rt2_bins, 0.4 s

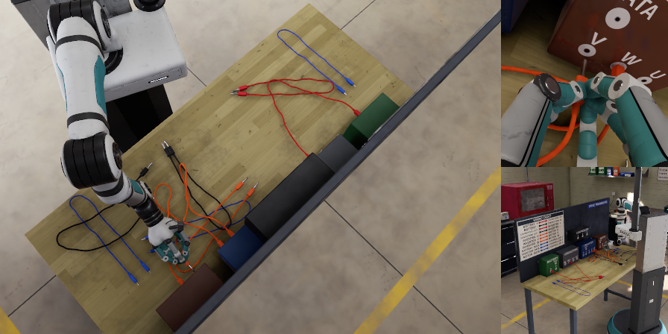R 595 8 56, 85 22 -49, 8 -95 -29, 3, tips 0 -7 144, 9 -3 144, 4 6 143, -4 13 146, -15 -10 144. Base. Camera 759 124 1351, -27 15 -95, 37 93 4

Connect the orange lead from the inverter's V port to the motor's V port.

0 136 131 128 132 120 131 255 128 128 128 128 128 128 128 128 128 128 128 128 128 128 128 128 128 128
